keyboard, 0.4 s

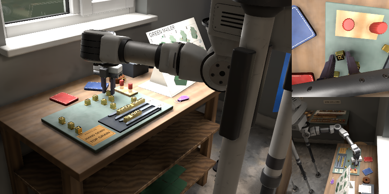R -143 577 1239, 0 100 0, 93 0 -37, 28. Base. Camera 618, 1 44 90, 100 -3 0

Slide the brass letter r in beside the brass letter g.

> x28
